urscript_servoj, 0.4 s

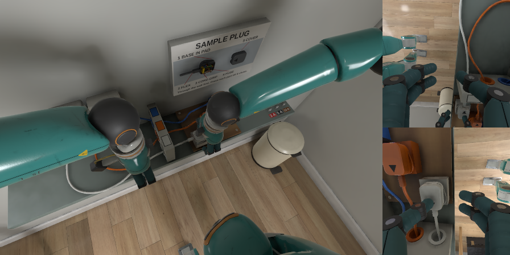R joints 115 44 -108 110 -87 57 83, 431 -66 74, 16 1 -99, -99 -7 -16, 40, tips 0 -29 146, 12 28 147, -12 28 147. L joints 123 61 -108 119 -69 65 75, 377 138 153, -1 0 -100, 100 5 -1, 30, tips 0 24 146, 12 -23 146, -12 -23 146. Torso joints 481. Base. Camera 212 94 633, 43 -21 -88, -35 -93 5
servoj([1.9993, 0.7704, -1.8921, 1.9208, -1.5239, 0.9942, 1.4411]) # right
rq_move(174) # right
set_thumb([0.000, -0.029, 0.146]) # right
set_index([0.012, 0.028, 0.147]) # right
set_middle([-0.012, 0.028, 0.147]) # right
servoj([2.1437, 1.0725, -1.8872, 2.0803, -1.1989, 1.1358, 1.3037]) # left
rq_move(194) # left
set_thumb([0.000, 0.024, 0.146]) # left
set_index([0.012, -0.023, 0.146]) # left
set_middle([-0.012, -0.023, 0.146]) # left
set_torso([0.481])
set_base([0.000, 0.000, 0.0000])

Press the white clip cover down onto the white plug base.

servoj([1.9691, 0.7527, -1.9097, 1.9131, -1.5740, 0.9699, 1.4762]) # right
servoj([2.1427, 1.0718, -1.8870, 2.0763, -1.1978, 1.1367, 1.3003]) # left
set_index([0.012, -0.023, 0.147]) # left
set_middle([-0.012, -0.023, 0.147]) # left
set_base([0.000, 0.000, 0.0002])
